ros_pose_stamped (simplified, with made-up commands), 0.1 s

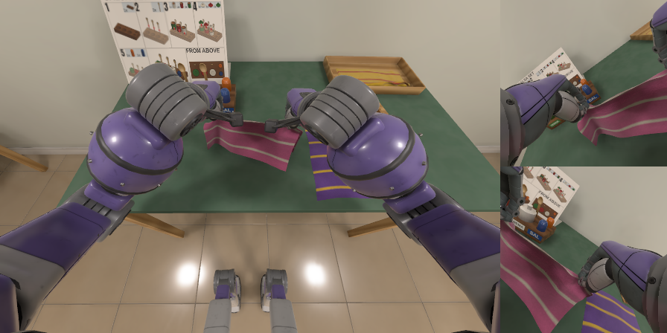R 474 -103 132, 22 -1 -98, 97 -3 22, 0, tips 15 43 123, 19 55 125, 4 53 123, -12 50 121. L 481 85 146, 24 0 -97, -97 1 -24, 0, tips 17 -56 118, 22 -60 125, 5 -48 122, -12 -53 122. Base. Head 0 60. Camera 160 0 454, 50 0 -87, 0 -100 0
right_pose: {position: {x: 0.4738, y: -0.1027, z: 0.1319}, orientation: {x: 0.714, y: 0.691, z: 0.076, w: 0.081}}
right_gripper: {position: 0.0000}
right_thumb: {thumb_x: 0.0146, thumb_y: 0.0430, thumb_z: 0.1226}
right_index: {index_x: 0.0189, index_y: 0.0552, index_z: 0.1250}
right_middle: {middle_x: 0.0043, middle_y: 0.0530, middle_z: 0.1233}
right_ring: {ring_x: -0.0125, ring_y: 0.0501, ring_z: 0.1215}
left_pose: {position: {x: 0.4808, y: 0.0848, z: 0.1458}, orientation: {x: -0.698, y: 0.706, z: -0.084, w: 0.085}}
left_gripper: {position: 0.0000}
left_thumb: {thumb_x: 0.0168, thumb_y: -0.0556, thumb_z: 0.1180}
left_index: {index_x: 0.0221, index_y: -0.0605, index_z: 0.1245}
left_middle: {middle_x: 0.0048, middle_y: -0.0481, middle_z: 0.1217}
left_ring: {ring_x: -0.0124, ring_y: -0.0535, ring_z: 0.1217}
base: {forward: 0.0000, left: 0.0000, turn_left: 0.000}
head: {pan: 0.000, tilt: 1.048}

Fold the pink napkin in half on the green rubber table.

right_pose: {position: {x: 0.4781, y: -0.1037, z: 0.1430}, orientation: {x: 0.713, y: 0.690, z: 0.086, w: 0.089}}
right_thumb: {thumb_x: 0.0184, thumb_y: 0.0658, thumb_z: 0.1116}
right_index: {index_x: 0.0195, index_y: 0.0385, index_z: 0.1179}
right_middle: {middle_x: 0.0046, middle_y: 0.0491, middle_z: 0.1217}
right_ring: {ring_x: -0.0125, ring_y: 0.0500, ring_z: 0.1215}
left_pose: {position: {x: 0.4837, y: 0.0845, z: 0.1552}, orientation: {x: -0.697, y: 0.705, z: -0.094, w: 0.094}}
left_thumb: {thumb_x: 0.0183, thumb_y: -0.0656, thumb_z: 0.1123}
left_index: {index_x: 0.0206, index_y: -0.0476, index_z: 0.1195}
left_middle: {middle_x: 0.0041, middle_y: -0.0475, middle_z: 0.1213}
left_ring: {ring_x: -0.0124, ring_y: -0.0539, ring_z: 0.1217}
base: {forward: 0.0000, left: -0.0001, turn_left: 0.000}
